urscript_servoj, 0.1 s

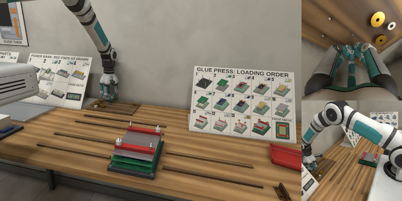R joints 4 61 73 1 46 -76, 708 -43 35, 0 1 -100, 32 95 1, 10, tips 0 -12 146, 13 -4 146, 8 11 146, -8 11 147, -12 -4 146. Torso joints 737. Base. Camera -199 -474 361, 93 19 -32, 21 -98 4
servoj([0.0710, 1.0667, 1.2694, 0.0106, 0.8008, -1.3259])
rq_move(239)
set_thumb([0.000, -0.012, 0.146])
set_index([0.013, -0.004, 0.146])
set_middle([0.008, 0.011, 0.146])
set_ring([-0.008, 0.011, 0.147])
set_little([-0.012, -0.004, 0.146])
set_torso([0.737])
set_base([0.000, 0.000, 0.0000])

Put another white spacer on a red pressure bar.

servoj([0.0705, 1.0559, 1.2744, 0.0105, 0.8071, -1.3255])
rq_move(255)
set_thumb([0.000, -0.001, 0.140])
set_index([0.000, 0.000, 0.137])
set_middle([-0.001, -0.002, 0.138])
set_ring([0.001, -0.002, 0.138])
set_little([0.001, 0.000, 0.137])
